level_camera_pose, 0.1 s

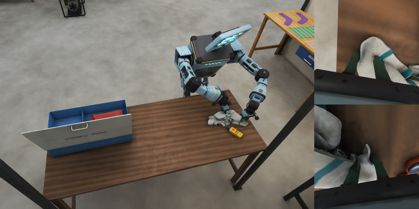R 649 1468 1208, 29 96 -1, -23 8 97, 34. L 805 1472 1116, -6 100 -1, -97 -6 -25, 36. Base. Camera 1488, 2 75 66, 100 -3 0
R662867552529596499477508597034 L701868529494600499403494475036 B500500500

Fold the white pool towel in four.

R662868551529596500477507597031 L700868529494600499403494475033
